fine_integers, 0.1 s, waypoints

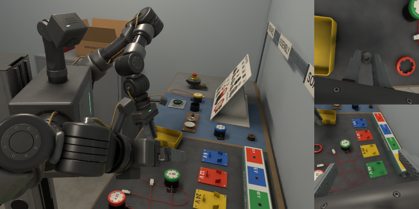R 348 -394 289, 58 61 -54, 81 -45 37, 110. L 374 -7 92, 30 -19 -94, -54 -84 0, 20. Base. Camera 301 -847 633, 9 90 -43, 100 -8 4
34838,-39391,28881,-21156,-15451,-14052,11000,37372,-738,9180,28776,-8418,5198,2021,0,0,0

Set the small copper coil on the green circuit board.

34869,-39282,28762,-21169,-15458,-14026,11000,42168,8906,9180,29805,-5359,5365,1676,-5,0,5
